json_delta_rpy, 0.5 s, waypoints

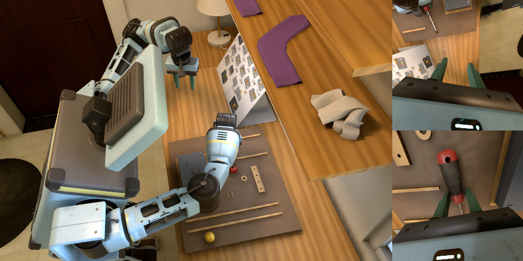R 522 112 41, 0 -1 -100, -98 -19 0, 38. L 395 280 307, 0 1 -100, -94 34 0, 48. Base. Camera 370 -632 1152, 3 63 -78, 99 -14 -7

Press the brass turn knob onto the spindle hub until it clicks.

{"right": {"position": {"x": -7.0, "y": -20.7, "z": 54.2}, "rotation": {"roll": -0.1, "pitch": 0.1, "yaw": 0.0}}, "left": {"position": {"x": 0.0, "y": -0.1, "z": 0.1}, "rotation": {"roll": 0.1, "pitch": 0.0, "yaw": 0.0}}, "base": {"forward": 0.0, "left": 0.2, "turn_left": 0.0}}
